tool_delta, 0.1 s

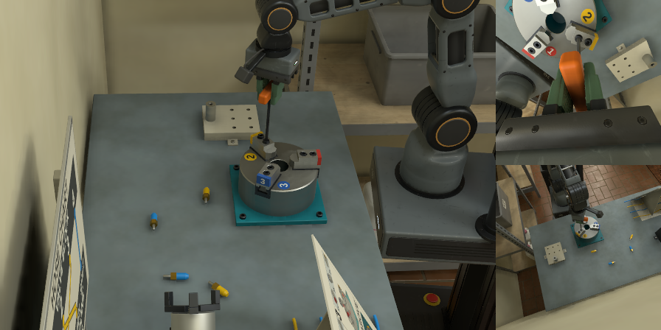R 87 926 1384, 0 100 0, -92 0 40, 17. Base. Camera 1162, 3 63 78, 100 -5 0

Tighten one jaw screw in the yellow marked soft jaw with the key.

R500500500500500557483 B500500500
